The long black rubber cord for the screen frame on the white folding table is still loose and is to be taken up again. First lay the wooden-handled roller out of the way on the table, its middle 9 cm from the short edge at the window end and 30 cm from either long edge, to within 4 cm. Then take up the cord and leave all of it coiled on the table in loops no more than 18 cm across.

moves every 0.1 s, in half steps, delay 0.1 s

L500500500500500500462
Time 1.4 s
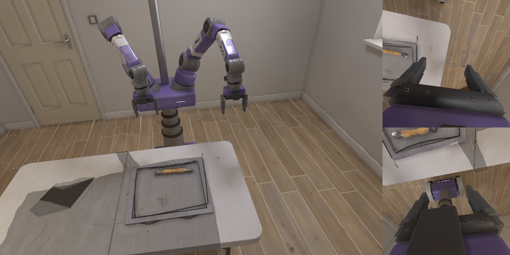C535 R429663511500600500400500491094e392566564 L538661502500600500600500509094e522577570

L487506494499508502500
L470516484499522506500
L446528473498540510500
L427536462497556512500
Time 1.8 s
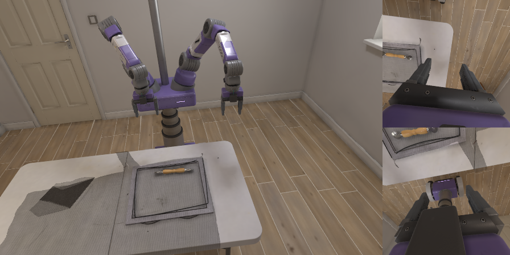C535 R429663511500600500400500491094e392566564 L534663499497600500600503497063e521578569

L413542455495564515500
L409546453492568516500
L409548453489568515500
L407548453486568516500
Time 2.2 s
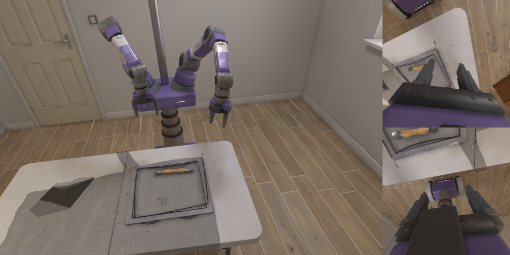C535 R429663511500600500400500491094e392566564 L515672490486599500586512450056e521585561

L404552451486568516500
L404558451484566515500
L404564451482564516500
L407568453480560515500
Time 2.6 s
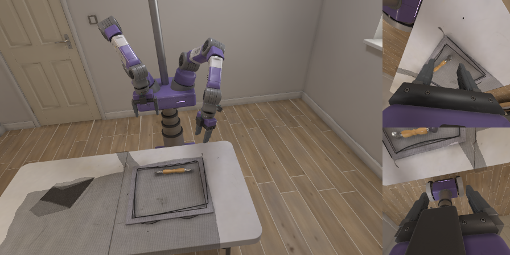C535 R429663511500600500400500491094e392566564 L494684479474597499549513414056e518598550

L415566456481552513500
L424562460482544511500
L442552469485534508500
L461536480491522505500
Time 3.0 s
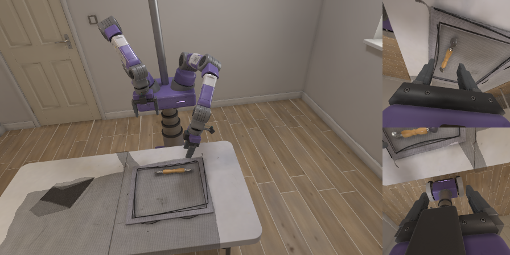C535 R429663511500600500400500491094e392566564 L476698470464593498513503401056e512615540

L481520489495512502500
L493508497
hold
hold
